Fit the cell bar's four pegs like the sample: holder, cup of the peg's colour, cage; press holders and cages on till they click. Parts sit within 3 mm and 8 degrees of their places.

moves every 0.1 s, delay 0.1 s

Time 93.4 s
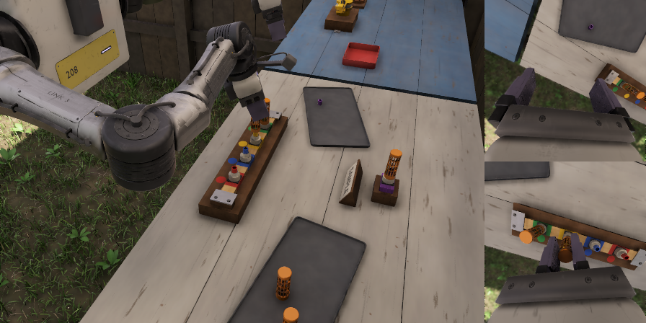C539 R507624445535593503510500401021e459589368 L523605521531595500497501400094e481583595

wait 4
R500501500
R500503500
R500507500
R500510500
R500509500
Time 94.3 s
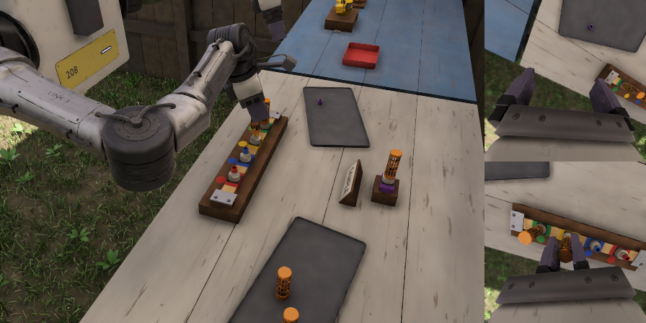C539 R507625445535593503510500401021e459590368 L523605521531595500497501400094e481583595

R500506500
R500504499
R500503499
R500502500
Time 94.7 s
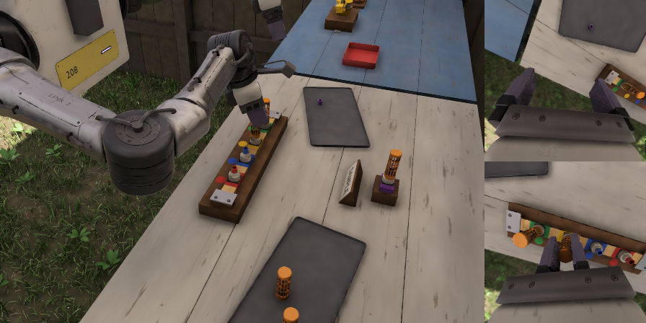C539 R507628444535593503510500401021e458592368 L523605521531595500497501400094e481583595

hold
hold
hold
R500503500
R500505500
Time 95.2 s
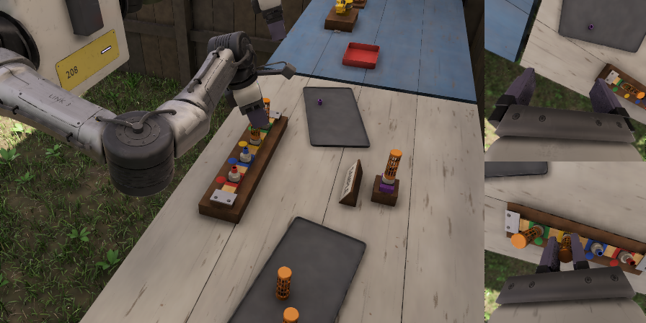C539 R507629444535593503510500401021e458592368 L523605521531595500497501400094e481583595

R500507500
R500509500
R500512500
R500514500
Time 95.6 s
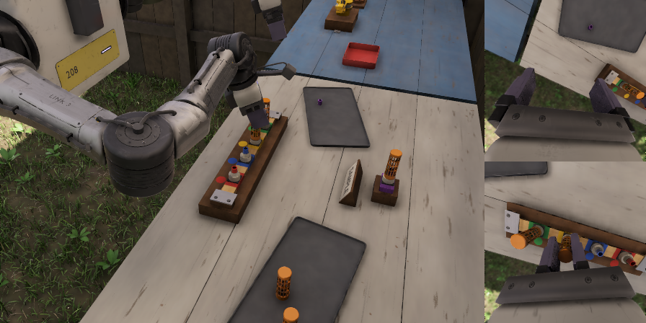C539 R507629444535593504510500401021e458593368 L523605521531595500497500400094e481582595

R499514500
hold
R499514500500500501500
hold
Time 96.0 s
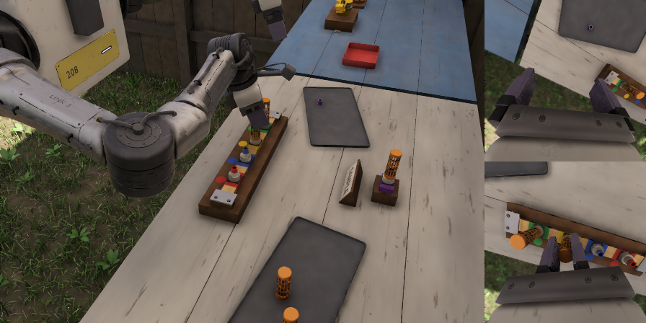C539 R507629444536593504510500401021e458593368 L523605521531595500497500400094e481583595

hold
R499509500
R499504500
R499500500
R499497500
hold
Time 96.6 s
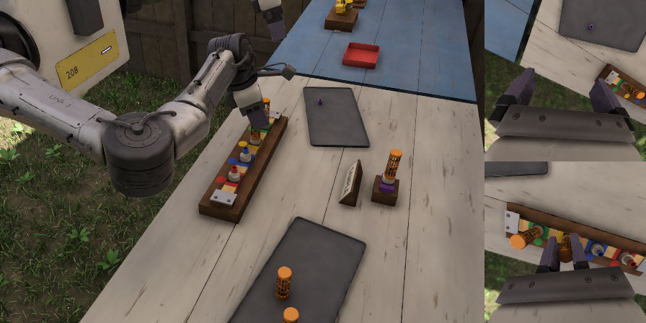C539 R507629444536593504510500401021e458593368 L523605521531595500497501400094e481583595

hold
R500498500500500501510
R500500500500500501508
L500501500
hold
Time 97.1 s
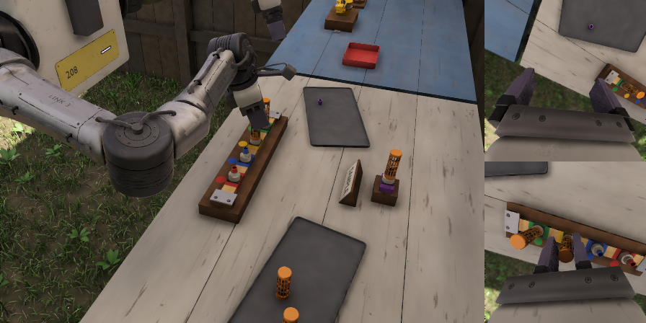C539 R507629444535594504511500401030e458593368 L522605521531595500497500400094e481583595

R500500500500500500500
hold
hold
hold
R500488500500500500509
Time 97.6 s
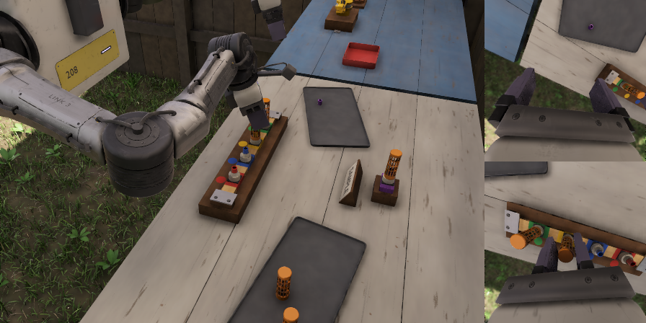C539 R507629444535594504511500401029e458593368 L523605521531595500497501400094e481583595

R499474500
R500461499
R501456495500501500500
R502459480500503500500
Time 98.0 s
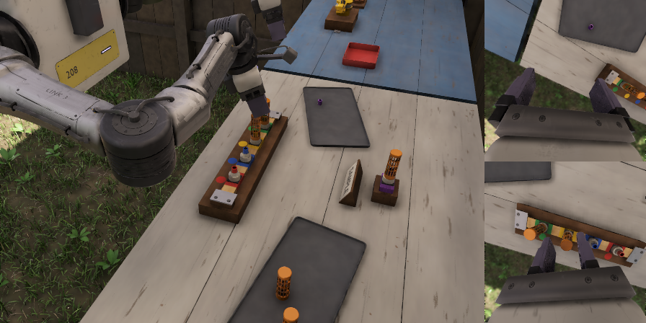C539 R507617444535594504510500401038e459587368 L523605521531595500497501400094e481583595

R503468463500506501500
R504482450500508501500
R505492446500509500500
R505501445500509500500
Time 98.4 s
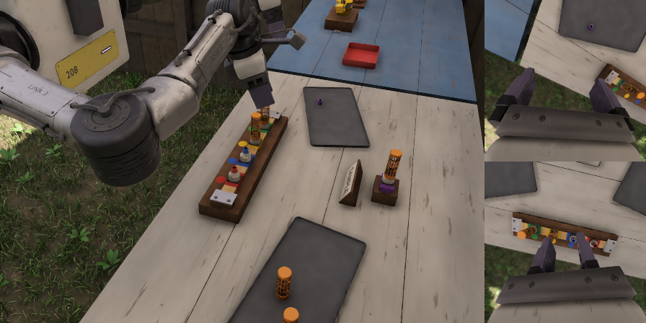C539 R509606428535594501501500400038e454580360 L523605521531595500497500400094e481583595

R505505445500509501500
R505509444500509501500
R505510444500509500500
R504512445500509500500
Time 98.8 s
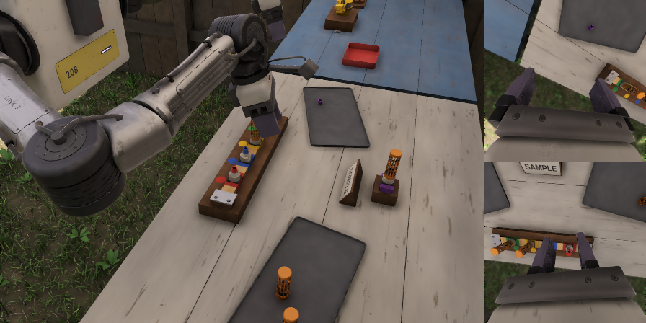C539 R511608405534594497488501401038e444581348 L523605521531595500497500400094e481583595

R504514446500509500500
R504516447499508501500
R505516447499508501500
R505518447500509500500
